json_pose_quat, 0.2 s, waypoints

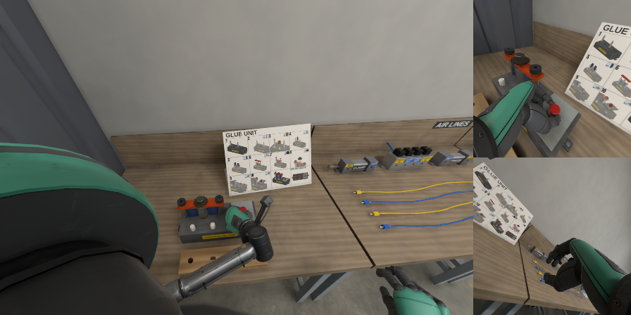R 365 -168 184, 70 11 -71, 65 31 69, 19, tips 15 30 124, 24 64 125, 6 64 125, -10 40 66, -22 39 59. L 390 238 97, 68 13 -72, 17 -98 -1, 10, tips 16 -30 124, 16 -65 125, 6 -45 63, -10 -43 56, -22 -42 51. Base. Head 34 40. Camera 73 48 667, 63 44 -64, 56 -83 0
{"right": {"position": [0.365, -0.168, 0.184], "rotation": [0.278, 0.527, 0.759, 0.263], "gripper": 0.019, "thumb": [0.015, 0.030, 0.124], "index": [0.024, 0.064, 0.125], "middle": [0.006, 0.064, 0.125], "ring": [-0.010, 0.040, 0.066], "little": [-0.022, 0.039, 0.059]}, "left": {"position": [0.390, 0.238, 0.097], "rotation": [0.039, -0.925, -0.078, -0.370], "gripper": 0.010, "thumb": [0.016, -0.030, 0.124], "index": [0.016, -0.065, 0.125], "middle": [0.006, -0.045, 0.063], "ring": [-0.010, -0.043, 0.056], "little": [-0.022, -0.042, 0.051]}, "base": [0.000, 0.000, 0.000], "head": [0.600, 0.691]}

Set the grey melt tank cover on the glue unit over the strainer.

{"right": {"gripper": 0.020, "little": [-0.021, 0.039, 0.059]}, "left": {"position": [0.390, 0.238, 0.094], "gripper": 0.000, "thumb": [0.019, -0.049, 0.117], "index": [0.018, -0.045, 0.119], "middle": [0.006, -0.045, 0.062], "little": [-0.021, -0.042, 0.051]}, "head": [0.599, 0.691]}
